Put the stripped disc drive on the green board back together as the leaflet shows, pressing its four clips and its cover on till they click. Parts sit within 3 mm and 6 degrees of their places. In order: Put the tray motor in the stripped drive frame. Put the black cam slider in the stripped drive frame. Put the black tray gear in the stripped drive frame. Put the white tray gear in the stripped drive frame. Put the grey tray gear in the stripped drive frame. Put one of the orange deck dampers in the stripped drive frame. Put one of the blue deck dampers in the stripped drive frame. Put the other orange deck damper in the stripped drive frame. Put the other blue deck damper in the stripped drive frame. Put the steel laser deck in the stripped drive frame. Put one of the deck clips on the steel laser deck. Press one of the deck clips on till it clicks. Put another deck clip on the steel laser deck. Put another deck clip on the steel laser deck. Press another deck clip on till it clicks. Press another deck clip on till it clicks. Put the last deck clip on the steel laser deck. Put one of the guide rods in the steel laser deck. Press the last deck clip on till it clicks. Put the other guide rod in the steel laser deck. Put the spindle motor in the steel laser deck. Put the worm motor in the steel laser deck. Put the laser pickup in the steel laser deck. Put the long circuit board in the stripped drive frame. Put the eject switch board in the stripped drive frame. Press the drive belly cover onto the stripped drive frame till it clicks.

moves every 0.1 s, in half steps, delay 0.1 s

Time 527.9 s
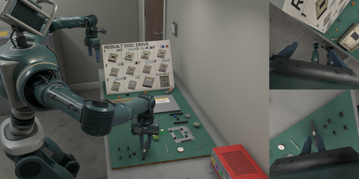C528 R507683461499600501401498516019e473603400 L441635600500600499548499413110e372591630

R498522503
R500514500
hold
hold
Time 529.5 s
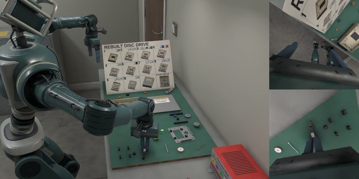C528 R507686462499600501402499518008e474604400 L441635600500600499548499413110e372591630

R497476508500498500500
R497486508499484502500
R499494504500466500500
R500498500500446500500
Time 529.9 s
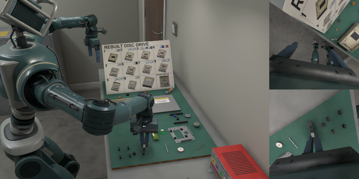C528 R507682463499600501400499510008e473603400 L441635600500600499548499413110e372591630

R498500499500434500500
R498500499500426500500
R500500500500422500500
R500500500500422500500
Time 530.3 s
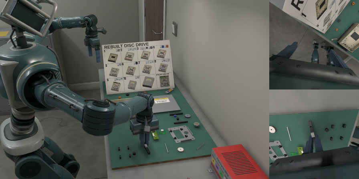C528 R506682463499600501407499462008e473603400 L441635600500600499548499413110e372591630

R502500501500422500500
R500500500500422500500
R500500500500422500500
R500500500503422499500
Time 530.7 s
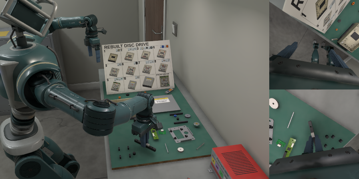C528 R506682463499600500442500419008e474604400 L441635600500600499548499413110e372591630

R500500500503422499500e499496502
R500500500500422500500
R502500501500422500500
R500500500500424500500
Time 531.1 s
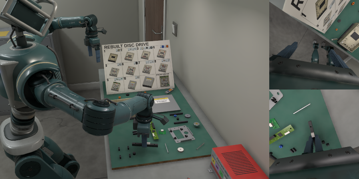C528 R506682463499600501495501400008e473603400 L441635600500600499548499413110e372591630

R500500500500428500500
R498500499500442500500
R499498502500458500500
R495492516500470500500
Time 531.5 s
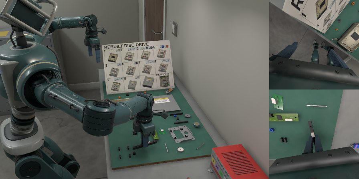C528 R506682463499600500540501408008e473604400 L441635600500600499548499413110e372591630

R487486535500476500500
R477484557500472500500e529482533
R471486574500466500500
R468488582502464501500
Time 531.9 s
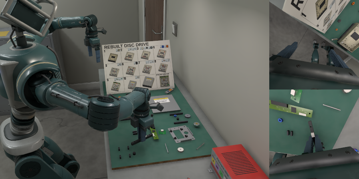C528 R503679472499600500558500419008e477602404 L441635600500600499548499413110e372591630

R466492585502462501500
R466492585502462501500
R466492585501462498500e539484576
R467492584500462500500e536484581
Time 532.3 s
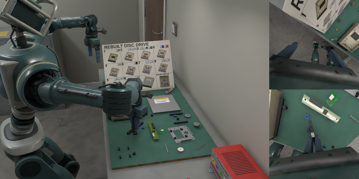C528 R497678487499600500576501435008e486599417 L441635600500600499548499413110e372591630

R467492584502462501500e531488580
R467492584502462501500
R464492584503462499500
R466492585501462498500
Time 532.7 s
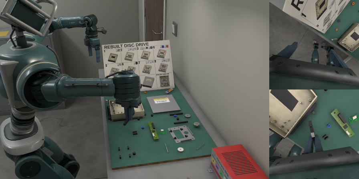C528 R489676507499600500592501462008e492596434 L441635600500600499548499413110e372591630

R466490585500462500500
R467492584502462501500
R468494582502464501500e502498585
R467498579500464500500e497496584
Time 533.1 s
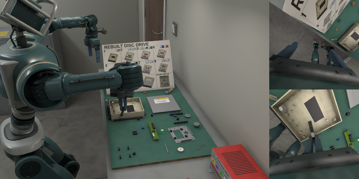C528 R482674522499600500599501485008e495596452 L441635600500600499548499413110e372591630

R470502576501466498500
R476510558503472499500
R485514538502480501500
R494510517500490500500
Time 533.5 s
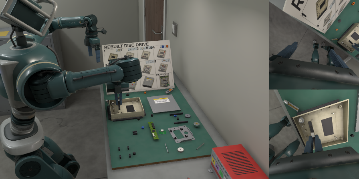C528 R476675538499600501599501511008e494597468 L441635600500600499548499413110e372591630

hold
hold
hold
hold
hold
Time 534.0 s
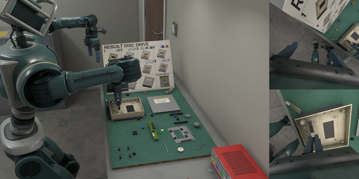C528 R475676539499600500599501514008e494598470 L441635600500600499548499413110e372591630

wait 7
R495514497502498501500
R492526495503498499500
R493528496
R496520499
R498514499
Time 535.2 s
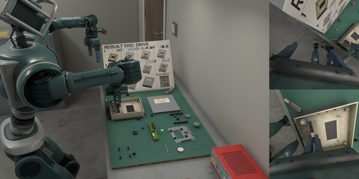C528 R474680539500600502599500515008e494600470 L441635600500600499548499413110e372591630

R501510498
R500514500502500501500
R500516500
R500512500
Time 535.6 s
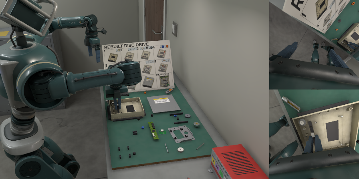C528 R474683539499600502599500515008e494601470 L441635600500600499548499413110e372591630

hold
hold
R500502500500500500510
R500502500500500500503
